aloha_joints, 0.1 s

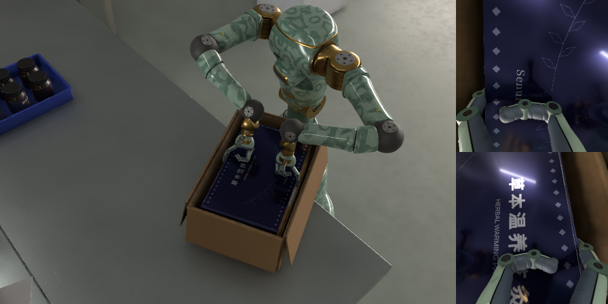R joints 102 4 -108 99 -123 61 -8, 419 126 141, 51 26 -82, 45 -89 0, 23, tips 0 14 65, 0 48 93. L joints 90 72 -92 128 -110 85 -5, 357 246 138, 22 12 -97, 46 -89 0, 17, tips 0 -19 63, 0 -47 94. Torso joints 334. Camera 1057 797 1261, -44 -49 -75, -76 65 1
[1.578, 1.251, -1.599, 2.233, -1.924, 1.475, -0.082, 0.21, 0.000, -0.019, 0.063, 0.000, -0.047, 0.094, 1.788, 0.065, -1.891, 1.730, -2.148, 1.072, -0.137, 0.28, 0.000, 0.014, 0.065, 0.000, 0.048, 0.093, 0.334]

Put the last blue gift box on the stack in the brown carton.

[1.579, 1.268, -1.596, 2.244, -1.923, 1.475, -0.090, 0.02, 0.000, -0.019, 0.063, 0.000, -0.031, 0.097, 1.788, 0.080, -1.894, 1.741, -2.148, 1.065, -0.143, 0.08, 0.000, 0.014, 0.065, 0.000, 0.032, 0.096, 0.333]
